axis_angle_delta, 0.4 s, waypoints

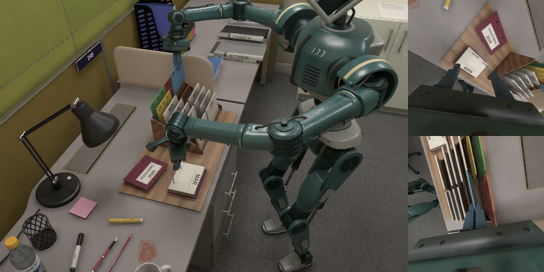R 485 -429 275, 11 31 -95, 84 -53 -7, 2. L 606 76 229, 8 -34 -94, -3 -94 33, 70. Base. Camera 703 883 1047, -18 -72 -67, -96 26 -2

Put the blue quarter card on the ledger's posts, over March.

right position: -1.3 6.2 4.0; rotation: -0.51 -0.86 0.01 16.4; gripper: 0.0
left position: 0.0 0.0 0.0
base: 0.0 0.0 0.0
